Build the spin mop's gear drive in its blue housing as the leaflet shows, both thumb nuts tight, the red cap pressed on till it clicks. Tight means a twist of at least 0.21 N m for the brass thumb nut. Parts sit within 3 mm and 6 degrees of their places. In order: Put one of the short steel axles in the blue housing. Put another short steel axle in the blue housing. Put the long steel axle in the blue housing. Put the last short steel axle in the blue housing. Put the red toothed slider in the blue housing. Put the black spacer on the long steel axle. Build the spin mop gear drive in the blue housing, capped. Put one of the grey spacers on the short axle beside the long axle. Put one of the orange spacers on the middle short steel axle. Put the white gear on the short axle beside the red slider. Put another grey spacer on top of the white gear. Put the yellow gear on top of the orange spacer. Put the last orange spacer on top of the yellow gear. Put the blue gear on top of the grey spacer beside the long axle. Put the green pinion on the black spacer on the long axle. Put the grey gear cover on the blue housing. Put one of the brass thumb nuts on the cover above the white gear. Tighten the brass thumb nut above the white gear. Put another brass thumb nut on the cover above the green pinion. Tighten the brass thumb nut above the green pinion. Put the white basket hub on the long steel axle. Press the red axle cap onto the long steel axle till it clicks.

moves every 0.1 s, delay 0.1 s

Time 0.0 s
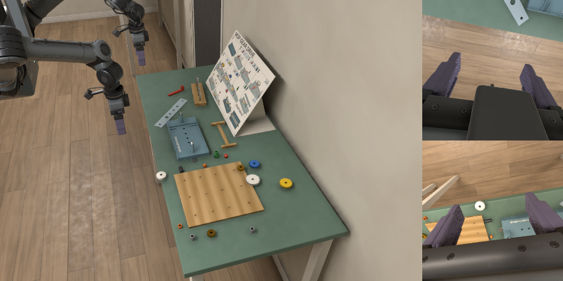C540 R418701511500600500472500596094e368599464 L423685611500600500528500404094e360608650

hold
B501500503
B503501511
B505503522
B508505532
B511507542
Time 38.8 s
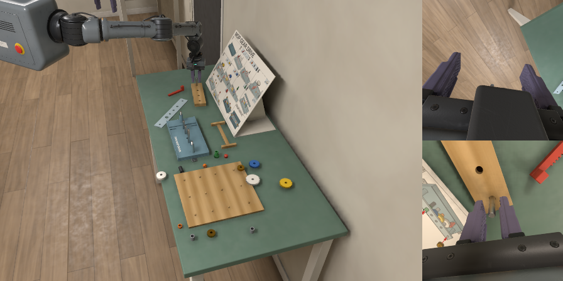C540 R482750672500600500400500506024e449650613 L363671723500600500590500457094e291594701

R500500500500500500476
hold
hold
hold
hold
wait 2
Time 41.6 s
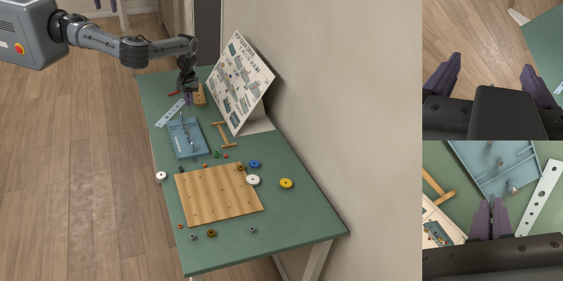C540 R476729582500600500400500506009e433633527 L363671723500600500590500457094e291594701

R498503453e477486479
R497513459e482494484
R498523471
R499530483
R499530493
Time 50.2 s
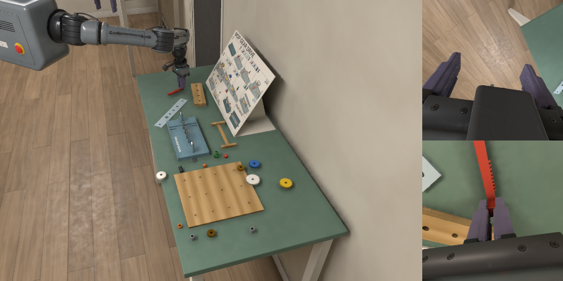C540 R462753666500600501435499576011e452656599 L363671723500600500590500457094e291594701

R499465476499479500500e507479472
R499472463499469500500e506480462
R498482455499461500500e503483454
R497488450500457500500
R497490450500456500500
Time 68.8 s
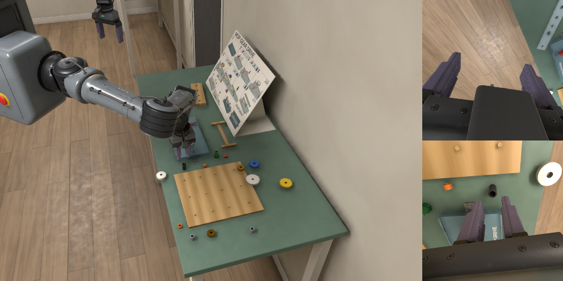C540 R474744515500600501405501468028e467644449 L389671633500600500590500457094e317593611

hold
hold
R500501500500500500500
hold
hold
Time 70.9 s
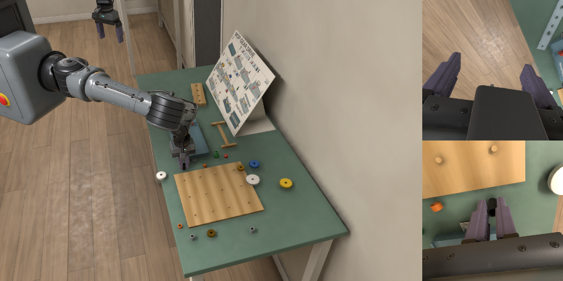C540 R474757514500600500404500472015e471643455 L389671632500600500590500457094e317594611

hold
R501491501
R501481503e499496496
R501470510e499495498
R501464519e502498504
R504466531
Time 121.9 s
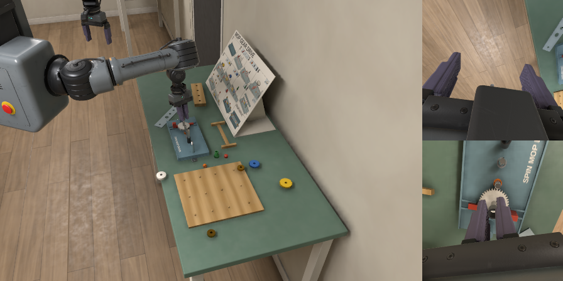C540 R472741574512598483420500440015e479636526 L376671627500600500595500469094e308593596

R500504500
R500504500
R500505500
R500505500
R500505500
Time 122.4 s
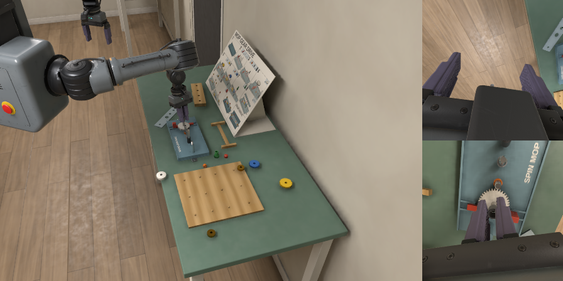C540 R472744575512598483420500440015e479637527 L376671627500600500595500469094e308593596

R500505500
R500505500
R500505500
R500505500
R500505500
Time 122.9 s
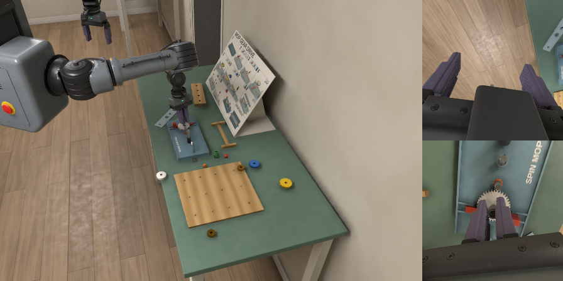C540 R472746575512598483420500440015e478638528 L376671627500600500595500469094e308593596

R500505500
R500505500
R500505500
R500504500
R500502500
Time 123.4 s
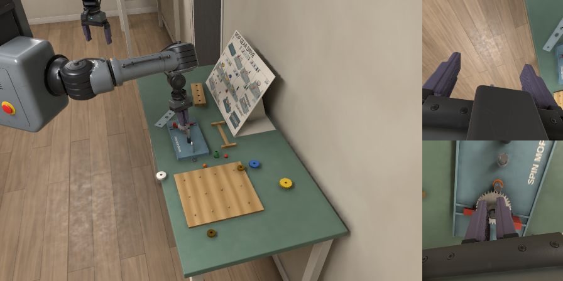C540 R472749575512598483420500440015e478640528 L376671627500600500595500469094e308593596

hold
hold
R500500500500501500510
hold
hold
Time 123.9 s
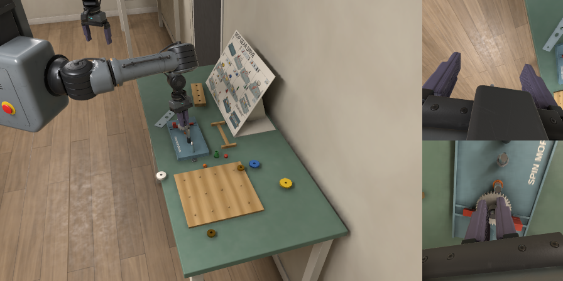C540 R472750575512598483419500441015e478640528 L376671627500600500595500469094e308593596

hold
hold
hold
R500496500
R500487500e501490498
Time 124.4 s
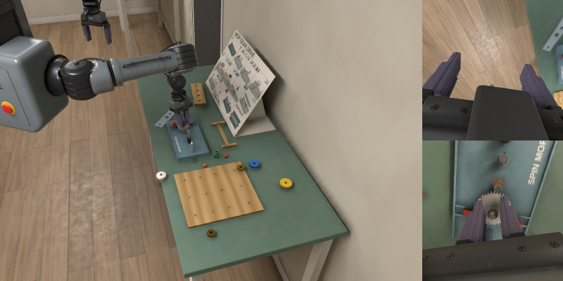C540 R472749575512598483419500441025e478640528 L376671627500600500595500469094e308593596

R502474499500499499538
R507461495499498499500
R514458488499496499500
R526466479498492499500
R535480471497489498500
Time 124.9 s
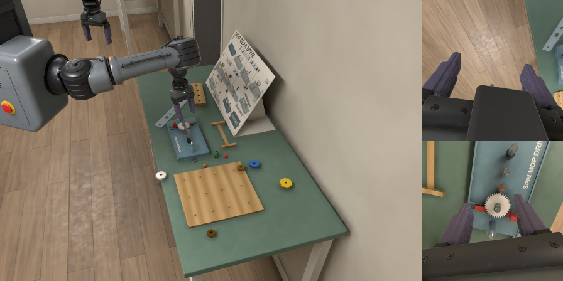C540 R478730570515597483424501435063e482631518 L376671627500600500595500469094e308593596

R540493467496488497500
R542501466496488497500e507499469
R542504466497487497500
R543504466498487496500
R543505466498487496500
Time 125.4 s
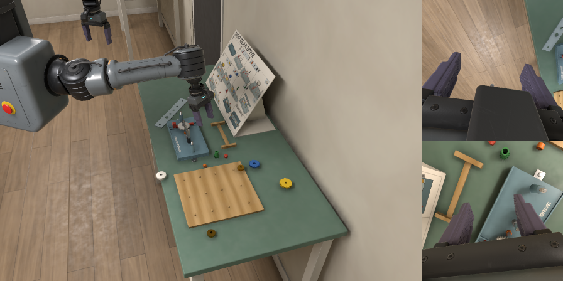C540 R501730551525595482442500419063e486632499 L376671627500600500595500469094e308593596

R542505466498487496500
R542505467498488496500
R542505467498488496500
R542504467498487495500
R542504467498487495500
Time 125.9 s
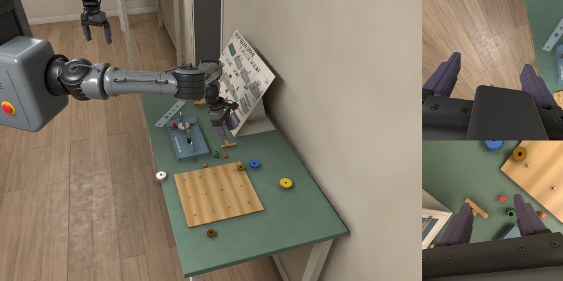C540 R525733532535592486463500407063e486639478 L376671627500600500595500469094e308593596

R543504467499487495500
R543504467499487495500e492510466
R542504467499487495500e491506471
R542504468500487496500
R542503468500487496500
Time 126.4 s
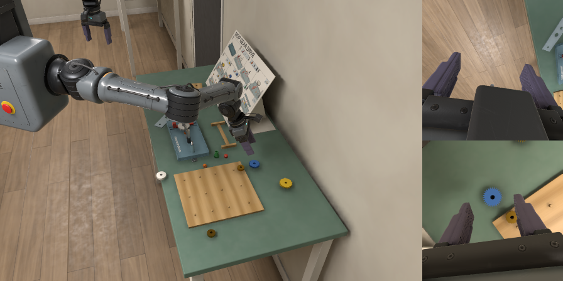C540 R549735514545589494487500401063e481643461 L376671627500600500595500469094e308593596

R543503469500487495500
R543504470501487495500
R542504469501487495500
R540505469501487495500
R535508475501488496500
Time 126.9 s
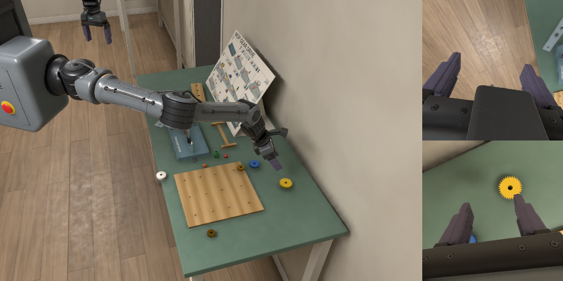C540 R572738496552585506511500401063e479643456 L376671627500600500595500469094e308593596

R524515484501492497500
R513517493501496498500
R504513499
R500507502
hold
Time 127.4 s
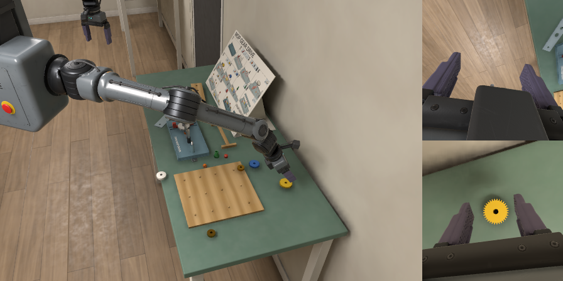C540 R579744491554584510519500402063e482644463 L376671627500600500595500469094e308593596

hold
hold
hold
R500510500
R499520499
R499526499
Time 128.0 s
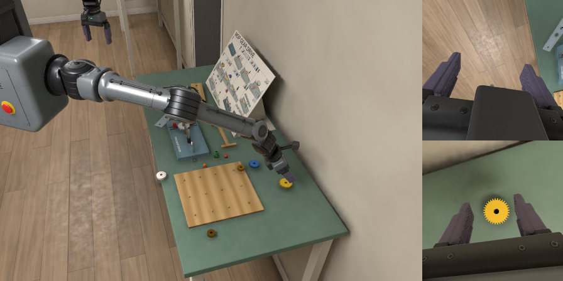C540 R579747491554584511519500402063e483644467 L376671627500600500595500469094e308593596

R500526499e504511525
R499518500
R499509499
R501502500
hold
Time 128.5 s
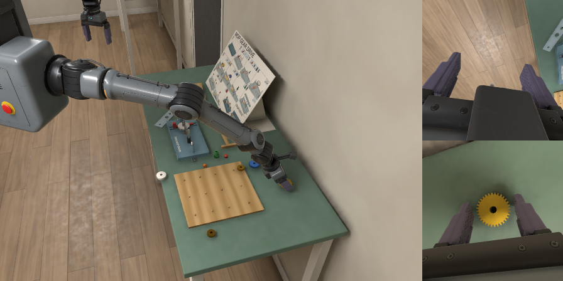C540 R579757491554584511519500402063e485648475 L376671627500600500595500469094e308593596

hold
R500500500500500500460
R500500500500500500460
R500500500500499500460
R500500500500499500460
R500500500500500500460
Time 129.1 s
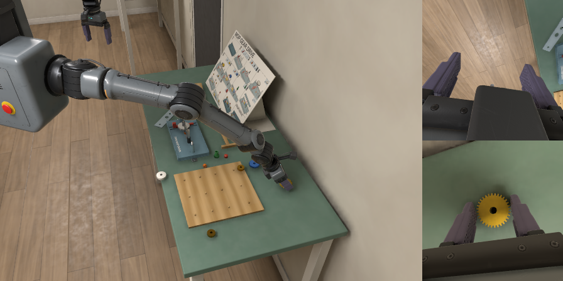C540 R579757491554584511520500402046e485648475 L376671627500600500595500469094e308593596

R500500500500500500490
R500500500500500500490
R500500500500500500490
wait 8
R499490500
R497480502
R489471508500497500500e493483465
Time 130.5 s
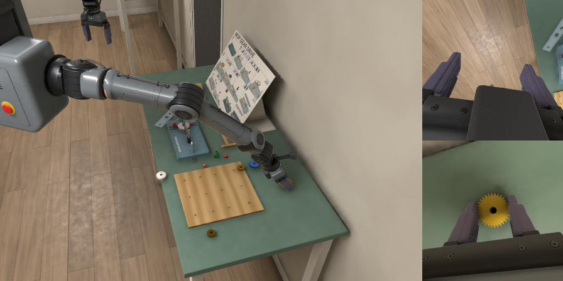C540 R578754491554583511520500402045e484645470 L376671627500600500595500469094e308593596

R479467517500493500500e489482459
R469475525500490500500
R461487531500487501500
R457494534500486501500
R457497533500486500500
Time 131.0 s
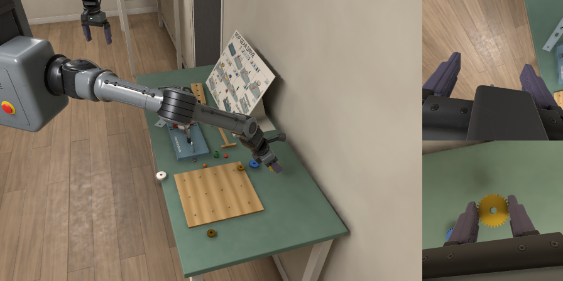C540 R563741503551584520536500407045e478638452 L376671627500600500595500469094e308593596

R457498533500486500500e493497487
R457498533500486501500e495500490
R457497533501487501500
R457497532501487500500
R457498532500486500500
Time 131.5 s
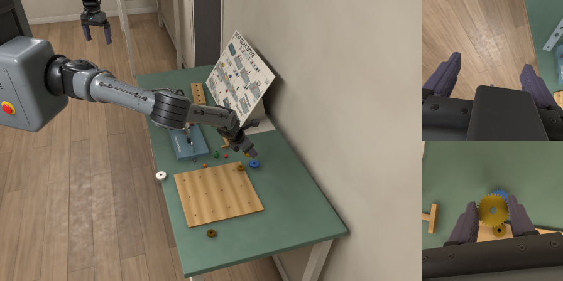C540 R539740522544583533559500419045e475636447 L376671627500600500595500469094e308593596

R457497532500486500500
R457497533500486501500e501503501
R457497532500487501500
R457497532500487500500
R457497532500486500500
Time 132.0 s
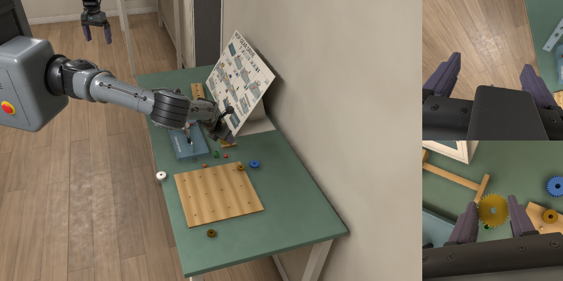C540 R514738539534584543578500437045e476637449 L376671627500600500595500469094e308593596

R456496533500486500500
R456497532500487501500
R457497532500487501500
R457497531500486500500
R458496530501486500500
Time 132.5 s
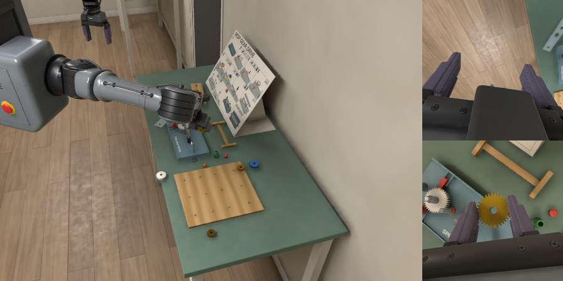C540 R490736557522584550591500460045e480638458 L376671627500600500595500469094e308593596

R460498528500488500500
R470503522500491500500
R481508514500494500500
R491508506
R497505502
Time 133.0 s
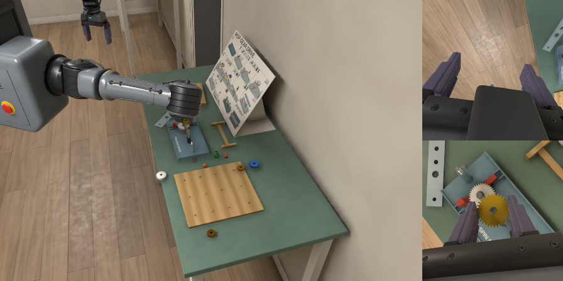C540 R473738569513584553597500476045e484642468 L376671627500600500595500469094e308593596

R500502500
hold
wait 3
R501501500
R501503499
R501504499
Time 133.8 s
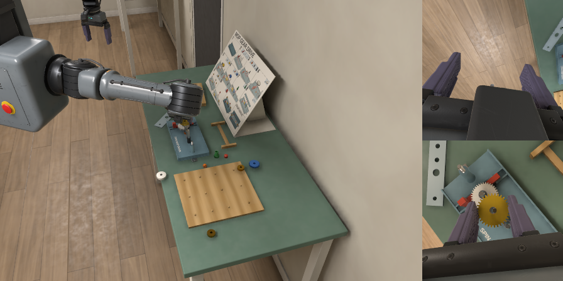C540 R473739569513584553597500476045e484642468 L376671627500600500595500469094e308593596

R500504500
R500505501
R500505500
R501505499
R501505500
